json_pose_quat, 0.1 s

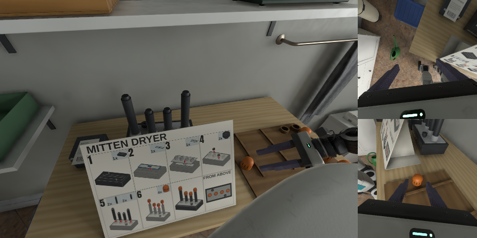R 249 -486 65, 53 54 -65, 71 -70 0, 60. L 381 260 275, 0 0 -100, 20 -98 0, 128. Base. Head -32 42. Camera 141 -44 570, 63 -39 -67, -53 -85 0
{"right": {"position": [0.249, -0.486, 0.065], "rotation": [0.163, -0.836, -0.351, -0.388], "gripper": 0.060}, "left": {"position": [0.381, 0.260, 0.275], "rotation": [0.001, -0.995, -0.099, 0.001], "gripper": 0.128}, "base": [0.000, 0.000, 0.000], "head": [-0.559, 0.734]}

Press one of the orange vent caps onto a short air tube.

{"right": {"position": [0.249, -0.485, 0.065]}}
